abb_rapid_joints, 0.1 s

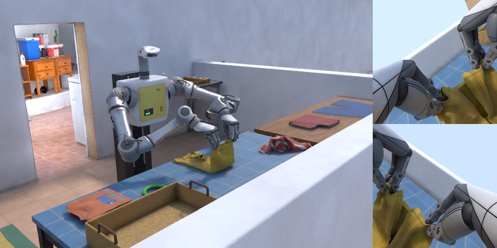R joints 47 33 -45 117 20 -79 57, 674 -46 160, 26 17 -95, 92 24 30, 0, tips 17 40 135, 26 55 136, 2 54 136, -11 50 131. L joints 55 49 -59 120 25 -66 70, 675 83 160, 26 -18 -95, -92 26 -30, 0, tips 17 -41 135, 26 -52 135, 3 -52 136, -11 -50 131. Torso joints 671. Base. Camera 1850 -1432 810, -68 68 -28, 71 70 -3
T_ROB_R: MoveAbsJ [47.2,33.1,-45.2,117.5,20.5,-78.6,57.1], vmax, fine, tool0;
T_ROB_R: g_MoveTo 0.0;
T_ROB_R: Set_thumb [16.8,40.2,134.8];
T_ROB_R: Set_index [26.2,55.3,136.1];
T_ROB_R: Set_middle [1.7,54.4,136.0];
T_ROB_R: Set_ring [-11.4,49.6,130.8];
T_ROB_L: MoveAbsJ [55.4,49.2,-59.3,120.0,25.1,-66.3,70.5], vmax, fine, tool0;
T_ROB_L: g_MoveTo 0.0;
T_ROB_L: Set_thumb [16.9,-40.9,134.9];
T_ROB_L: Set_index [25.9,-52.5,135.2];
T_ROB_L: Set_middle [3.2,-51.8,135.6];
T_ROB_L: Set_ring [-11.4,-50.5,131.2];
Set_torso [671.0];
Set_base [0.0,0.0,0.0];

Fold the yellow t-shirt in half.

T_ROB_R: MoveAbsJ [47.2,33.2,-45.2,118.0,20.4,-78.9,57.3], vmax, fine, tool0;
T_ROB_R: Set_thumb [21.5,79.5,114.7];
T_ROB_R: Set_index [18.6,31.1,123.9];
T_ROB_R: Set_middle [5.7,41.8,129.2];
T_ROB_R: Set_ring [-11.3,51.4,131.3];
T_ROB_L: MoveAbsJ [55.4,49.3,-59.2,120.5,24.9,-66.6,70.6], vmax, fine, tool0;
T_ROB_L: Set_thumb [22.3,-80.7,114.6];
T_ROB_L: Set_index [18.5,-31.2,124.0];
T_ROB_L: Set_middle [5.0,-40.6,129.0];
T_ROB_L: Set_ring [-11.4,-51.9,131.5];
Set_base [-6.0,0.0,0.0];
